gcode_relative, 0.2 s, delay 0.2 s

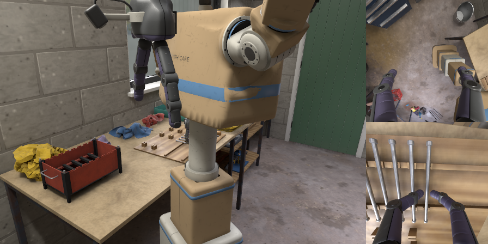R -235 -511 41, 0 0 -100, 85 53 0, 12, tips 0 -15 146, 0 14 146. L 319 360 560, 0 0 -100, 0 -100 0, 126, tips 0 75 146, 0 -74 147. Base. Camera 462 731 672, -44 -83 -34, -89 46 1

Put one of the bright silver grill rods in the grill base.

T1 G91 G1 X0.0 Y0.0 Z0.0 A0.0 B0.0 C0.0 S12.1
